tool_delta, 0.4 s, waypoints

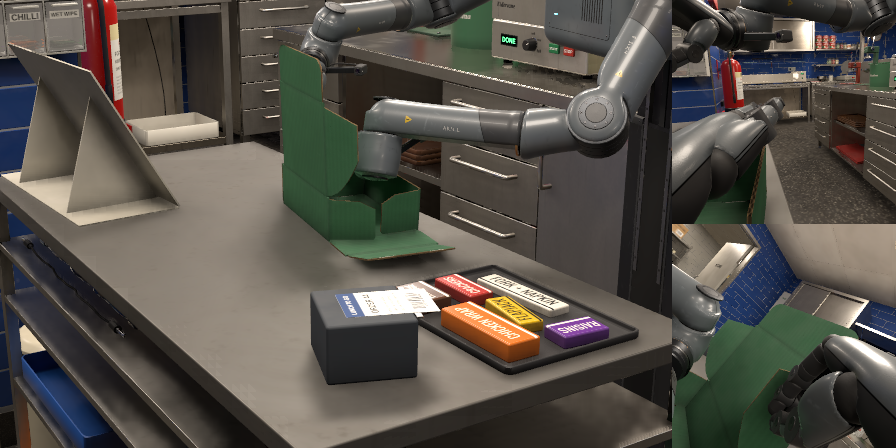R -58 392 1922, -13 75 -65, -14 -67 -73, 0, tips 16 40 123, 24 51 124, 6 49 123, -13 52 121. L 88 518 1934, 35 70 62, 55 38 -74, 28, tips 58 -103 74, 33 -143 97, 6 -153 102, -22 -144 97. Base. Camera 1404, 0 30 95, 100 1 0

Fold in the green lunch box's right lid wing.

R499504503500499501500t501502499i500499500m500502501r499501500 L495507507496504495501i500500500m500500500r501509509 B500500500
